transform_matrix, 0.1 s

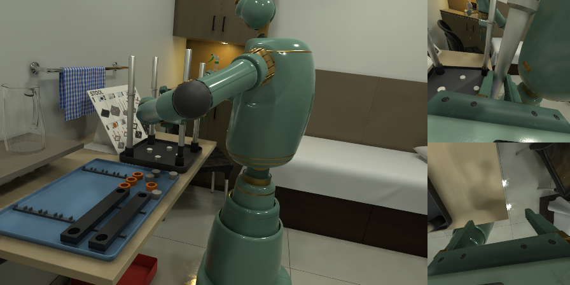R 330 -347 899, 0 0 -100, 0 -100 0, 110. L 322 123 982, -27 -93 -26, -96 28 1, 24. Base. Camera 24 1171 1231, 15 -94 -29, -98 -19 11
right matrix: 1.000 0.001 0.000 0.330 0.001 -1.000 0.002 -0.347 0.000 -0.002 -1.000 0.899; gripper: 0.110
left matrix: -0.065 -0.961 -0.269 0.322 -0.249 0.276 -0.928 0.123 0.966 0.007 -0.258 0.982; gripper: 0.024
base: 0.000 0.000 0.000

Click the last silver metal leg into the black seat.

right matrix: 1.000 0.001 0.000 0.330 0.001 -1.000 0.003 -0.347 0.000 -0.003 -1.000 0.899
left matrix: -0.064 -0.961 -0.269 0.322 -0.249 0.276 -0.928 0.123 0.966 0.007 -0.257 0.977; gripper: 0.000
